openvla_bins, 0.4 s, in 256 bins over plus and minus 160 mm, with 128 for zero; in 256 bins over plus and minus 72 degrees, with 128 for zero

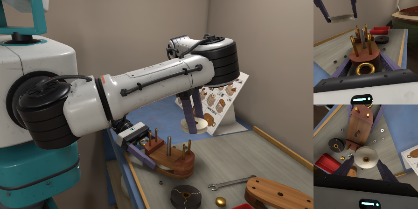R 134 64 859, 24 93 28, 38 -36 85, 87. L 19 188 912, 76 51 -40, -60 30 -74, 98. Base. Camera 552, 1 -93 -38

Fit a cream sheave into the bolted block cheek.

73 138 119 127 148 137 154 128 128 128 128 128 128 176 128 128 128
